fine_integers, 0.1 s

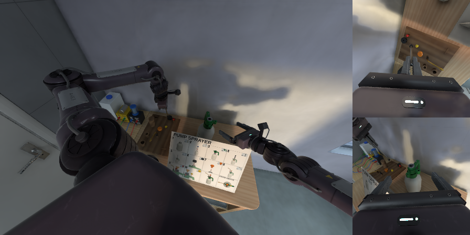R 555 146 319, 25 89 -38, 96 -27 0, 110. L 419 514 299, 26 21 -94, -63 -70 -34, 6. Base. Head 48 48. Camera 109 62 808, 44 50 -75, 75 -67 0
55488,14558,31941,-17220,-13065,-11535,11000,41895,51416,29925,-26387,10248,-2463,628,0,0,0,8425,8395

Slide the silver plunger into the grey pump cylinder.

55434,14541,31984,-17201,-13059,-11557,11000,46023,47693,32892,-26350,10236,-3257,7,-1,-1,0,8404,8388
